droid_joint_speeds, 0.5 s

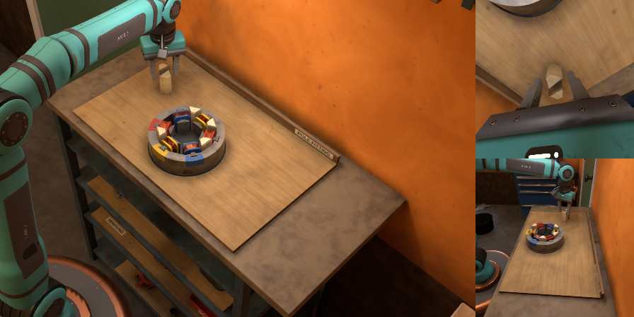R joints -32 2 100 0 78 -48, 583 327 86, 0 0 -100, -98 18 0, 50. Camera 119 -855 1197, 34 56 -76, 88 -47 5

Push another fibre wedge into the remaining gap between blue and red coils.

[0.00, 0.00, -0.02, 0.00, 0.03, 0.00, 1.00]
